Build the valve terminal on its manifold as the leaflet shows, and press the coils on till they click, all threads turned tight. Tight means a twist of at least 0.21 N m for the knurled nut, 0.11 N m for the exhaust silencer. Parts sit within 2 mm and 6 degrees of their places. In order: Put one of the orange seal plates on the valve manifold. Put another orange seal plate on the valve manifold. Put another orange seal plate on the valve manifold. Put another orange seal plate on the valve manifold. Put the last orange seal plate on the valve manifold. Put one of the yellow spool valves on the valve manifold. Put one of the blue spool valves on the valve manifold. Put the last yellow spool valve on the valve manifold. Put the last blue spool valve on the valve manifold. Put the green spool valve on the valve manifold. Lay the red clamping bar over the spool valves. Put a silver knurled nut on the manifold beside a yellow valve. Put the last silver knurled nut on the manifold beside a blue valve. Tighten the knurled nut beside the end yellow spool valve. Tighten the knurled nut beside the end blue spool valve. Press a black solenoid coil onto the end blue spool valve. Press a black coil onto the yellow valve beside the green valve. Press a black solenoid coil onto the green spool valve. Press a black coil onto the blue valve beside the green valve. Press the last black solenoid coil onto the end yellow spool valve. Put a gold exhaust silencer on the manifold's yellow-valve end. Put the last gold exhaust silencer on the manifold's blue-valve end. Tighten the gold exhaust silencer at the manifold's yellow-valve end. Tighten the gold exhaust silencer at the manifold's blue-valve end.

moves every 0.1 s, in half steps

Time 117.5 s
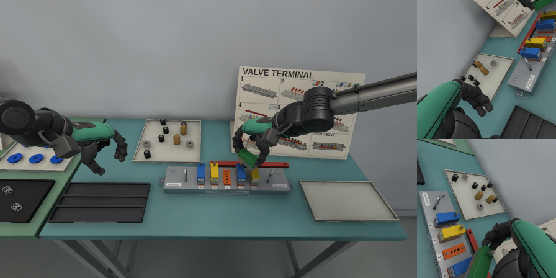C543 R532595344500600499440501580050t515514624i523580625m506580625r490542556l478542551e608499286 L447590330500600500452500413036t515478624i524428625m506428625r490460566l479461559e416558230

R440528508502568498500e341476469
R448538507502566500500e385514497
R458550507502566500500e421538521
R473554506502558498500e448548534
R487548502502540498500e472544534
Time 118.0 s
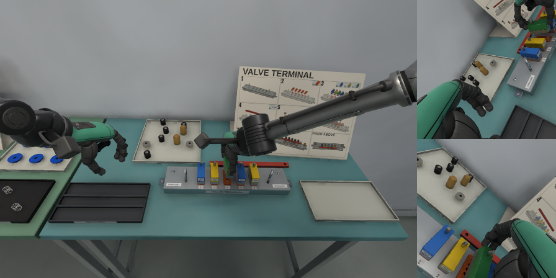C543 R522605346500600499488501599050t514514624i523580625m506580625r490543556l478542551e581503287 L447590330500600500452500413036t515478624i524428625m507428625r490460566l479461559e416558230

R496530501502520500500e490530525
R500514498500508500500e498514512
Re499504504
hold
hold
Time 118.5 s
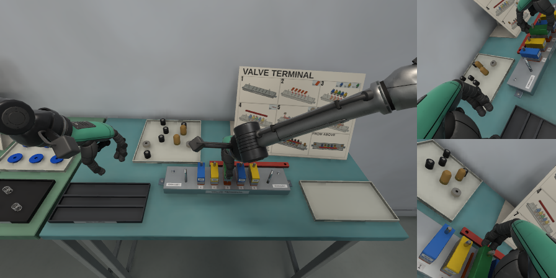C543 R521609346500600500498500600050t514514624i523580625m506580625r490543556l478542551e580506290 L447590330500600500452500413036t515478624i524428625m507428625r490460566l479461559e416558230

R502504500502500500500e505506505
R504506503502502502500e509510510
R504508501e510512512
R502506500e510512514
R500510498e510514514
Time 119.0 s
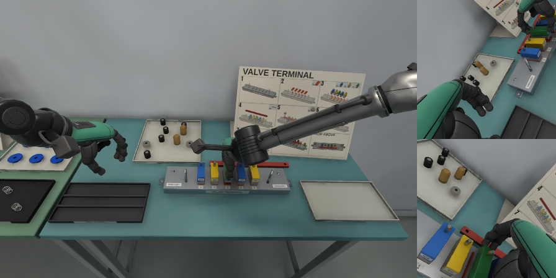C543 R521611346499600501499499600050t514514624i523580625m506580625r490543556l478542551e582509292 L447590330500600500452500413036t515478624i524428625m506428625r490460566l479461559e416558230

R500508500e508514514
R500510500e508514514
R500508500e508514514
R502510500e508516514
R500510500e508516512
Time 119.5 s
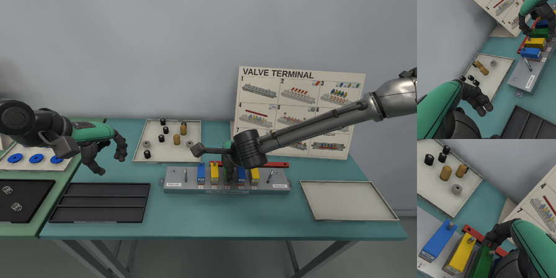C543 R521614346499600501498499600050t514514624i523579625m506580625r490543556l478542551e584512295 L447590330500600500452500413036t515478624i524428625m506428625r490460566l479461559e416558230

Re505510507
hold
hold
hold
R502504500t501511499i500495500m500494499e503506505 L501510541500494500500t500501500i500499500m500499500
Rt501500500i500499500m500499500e509512510 L504520584500488500500
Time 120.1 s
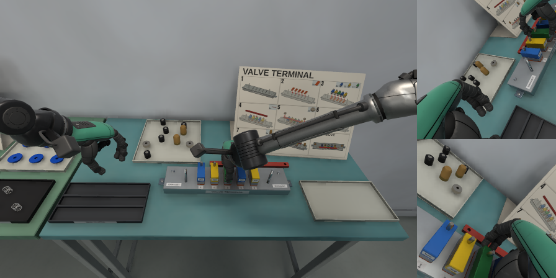C543 R521614346499600501499499600051t514514624i523579625m506580625r490543556l478542551e586513296 L447590332500600500453500412036t515479624i524427625m507427625r490460566l479461559e415557232

R502504500498500500500t500499500i500501500m500501500e512512510 L505530616500484502500
R502500500t500499500i500502500m500502500e512512510 L505538629500482500500
R500492500t500499500i500502500m500502500e515506507 L506542631502482500500
R500480500t500498500i500503500m500503500e517504505 L505544629502482500500
R500468498t500496500i500504500m500504500r500500503l500499501e525504506 L504544620502482500500
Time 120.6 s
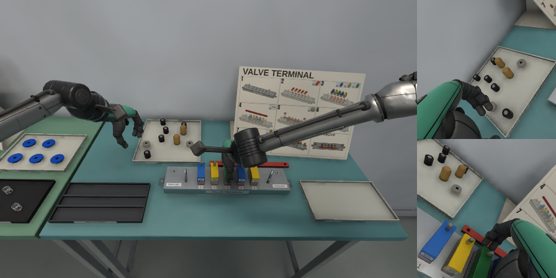C543 R521612346499600500498500600057t514510624i523582626m506582625r490543556l478542551e589515298 L448600364500600499466499406037t515479624i524427625m507427625r490460566l479461559e421543261

R502460500t501503500i501497500m500497500r500497510l501498508e533506508 L506546610504484501500
R502450502t501510500i501490500m500490500e539508509 L505540588504486501500
R505446507t501512500i500488500m500488500e545516512 L502536561502490502500
R513462529t500512500i500488500m500488500r500500502e543534520 L501520531
R522488548t500510500i500494500m500495500l500500501e538550525 L500508510504498501500
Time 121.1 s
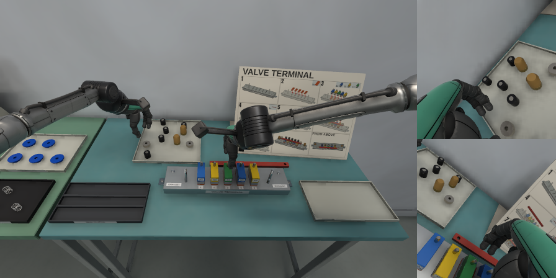C543 R522601349499600501499499600037t515520624i524572626m506572625r490540566l479539559e600519301 L449609384500600499476499403037t515479624i524427625m507427625r490460566l479461559e432543280

R525510557t500505500i500494500m500495500e525546520
R524516553t500503500m500496500e515542517
R519518544m500498500e514540515
R514518535500500500500t501509498i499495499m500496499r500501499l500500499e512536512
R510518524t500502500i500498500m500499500r500501500l500499500e503522507
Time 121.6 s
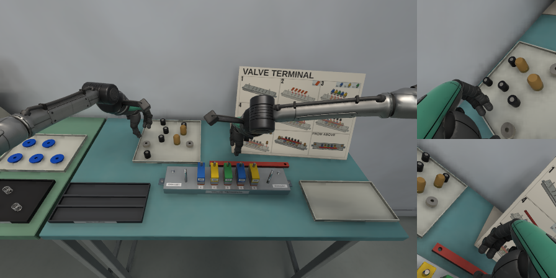C543 R527604360500600500499500600026t515526625i524566626m506567625r490540566l479539560e605530305 L449609384500600500476500403037t515479624i524427625m507427625r490460566l479461559e432544280

R506518513t501508498i500496499m500496499r500500499l500500499
R503512507t499497501i500502501m500501501r500500501l500500501 L500500498
Ri500502500
hold
R500500498
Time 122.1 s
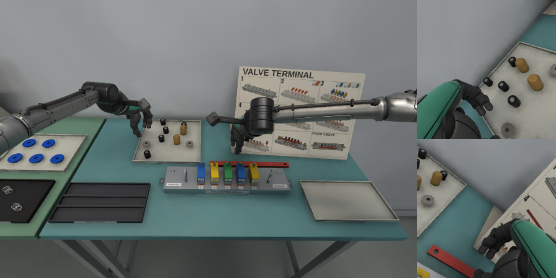C543 R528607363500600500499500600022t515528624i523565625m506566626r490541566l478539560e605532306 L449609384500600501476501403037t515479624i524427625m507427625r490460566l479461559e432544279

hold
hold
R526512504
R549526508500498500500
R563538511500498500500
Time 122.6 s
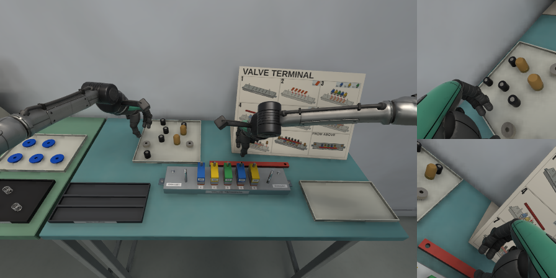C543 R535610364500600500498500600023t515528625i523566625m506566626r490541566l478539560e609533306 L449609384500600501476501403037t515479624i524427625m507427625r490460566l479461559e432544279

R558542508e535512498
R542552505e522516500
R522556504e508522503
R510552504
R501538504
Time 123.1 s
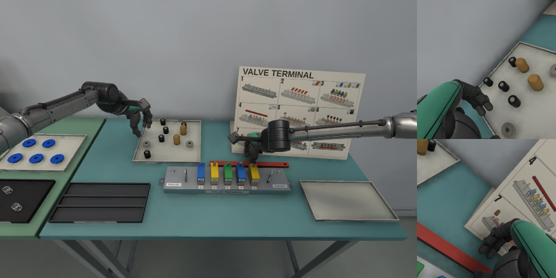C543 R542623366500600500497500600023t515528625i523566625m506566626r490541566l478539560e614538306 L449609384500600501476501403037t515479624i524427625m507427625r490460566l479461559e432543279

R499526504
R501518506
R501510504
hold
Rt501501500
Rt501502499
Rt501505500i500498500m500497500
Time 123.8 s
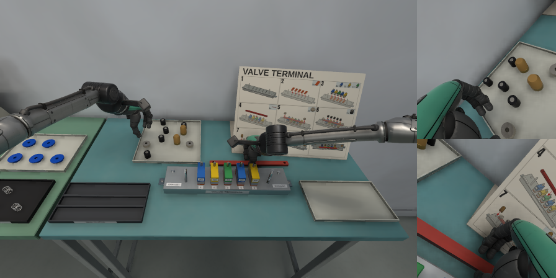C543 R542626367500600500497500600024t515527625i523566625m506566626r490541566l478539560e613541307 L449609384500600501476501403037t515479624i524427625m507427625r490460566l479461559e432543280

Rt501504500i500495500m500495500
Rt501500500m500495500
R500500500t500499500i500495500m500494500
R500500500t500502500i500499500m500499500
Rt500508498i500498499m500498498r500500499l501500499
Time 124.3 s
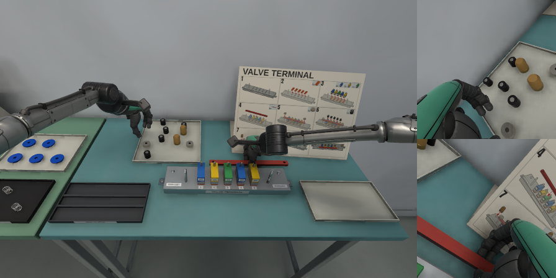C543 R542626367500600500497500600017t515528625i524560625m506560626r490541566l478539560e613541307 L449609384500600501476501403037t515479624i524427625m507427625r490460566l479461559e432543280

Rt501513497i499497499m500496498r500500497l501500497
Rt501514496i499495498m500494497
R500494500r500500497
R500476500i499494498m500493497r500500497l501500497
R498452498
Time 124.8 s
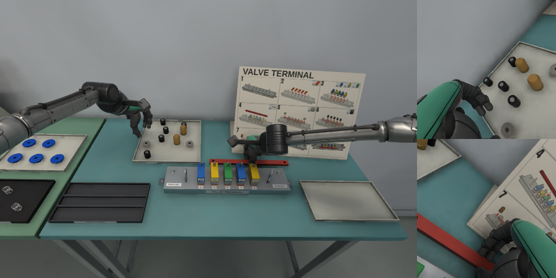C543 R542625367500600500497500600014t515532624i523560625m506560625r490540562l479539557e613540307 L449609384500600500476500403037t515479624i524427625m507427625r490460566l479461559e432543279

R490424488500498500500r500500497e508456489
R480406474r500500497l500500498e504446489
R465404457e496446485
R452414445r500501497l500500498e486452487
R443432431e471460491
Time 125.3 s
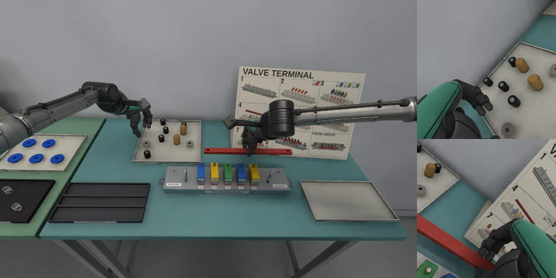C543 R536604359500600500497500600013t515532624i523560625m507560625r491540559l479539553e613528304 L449609384500600500476500403037t515479624i524427625m507427625r490460566l479461559e432543279

R437448426e467466492
R439472427r499501499l500501499
R446492434
R465516456
R483526479r500501499l500501499
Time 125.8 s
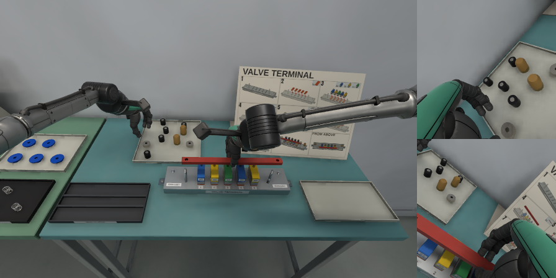C543 R522598342500600500497500600013t515532624i523560625m507560625r490542557l479540552e604524303 L449609384500600501476501403037t515479624i524427625m507427625r490460566l479461559e432544279

R497518495
R500506500
hold
hold
R500504500500502498500
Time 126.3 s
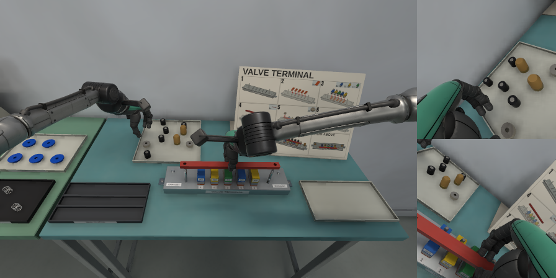C543 R521601342500600500497500600013t515531624i523560625m507560625r490542556l478541551e604525304 L449609384500600501476501403037t515479624i524427625m507427625r490460566l479461559e432544279

R498510502499504496500
R498514502 L500500500
R498514500
R502512500
R502508498
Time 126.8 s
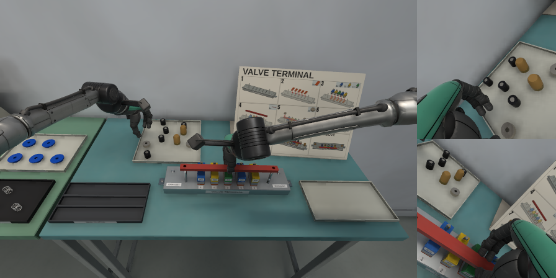C543 R521605342502600499498501600013t515531624i523560625m507560625r490542556l478541551e601526304 L449609384500600501476501403037t515479624i524427625m507427625r490460566l479461559e432544279

R500506500
R500506500e492496499
R500504500e492496499
hold
hold
